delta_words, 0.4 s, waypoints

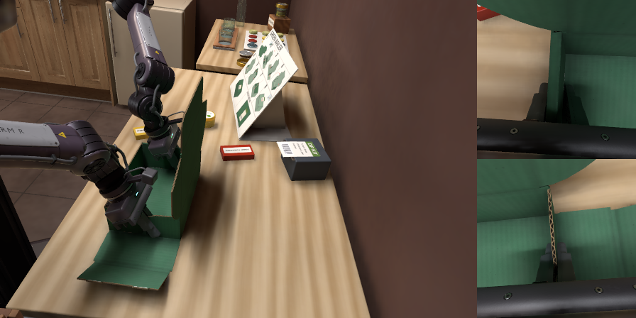R -127 584 485, 50 86 -5, -10 0 -100, 2. L -105 588 730, 40 91 7, -10 13 -99, 20. Base. Camera 608, 6 60 80, 99 -11 0

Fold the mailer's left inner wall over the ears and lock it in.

R left 2 down 10 tipaway 0 close 2 L right 4 down 20 away 6 tipaway 2 tipright 4 close 1 B500500500
